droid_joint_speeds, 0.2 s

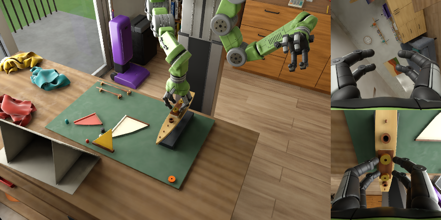R joints -38 8 69 24 134 132 -103, 462 109 160, -7 -1 -100, 5 -100 0, 30, tips 18 -23 147, 18 23 147, -18 22 146, -18 -22 147. L joints 88 -14 37 117 122 -113 -33, 342 481 436, 100 0 -9, -8 50 -86, 46, tips 18 31 131, 18 -31 131, -18 -31 131, -18 31 131. Torso joints 770. Base. Camera 1239 441 935, -65 -32 -69, -46 89 1

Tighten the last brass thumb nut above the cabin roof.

[0.00, -0.03, 0.10, -0.16, 0.00, -0.09, -0.86, 0.76, 0.000, 0.000, 0.000, 0.000, 0.000, 0.000, 0.000, 0.000, 0.000, 0.000, 0.000, 0.000, 0.00, 0.00, 0.00, 0.00, 0.00, 0.00, 0.00, 0.63, 0.000, 0.000, 0.000, 0.000, 0.000, 0.000, 0.000, 0.000, 0.000, 0.000, 0.000, 0.000, 0.000, 0.000, 0.000, 0.00]
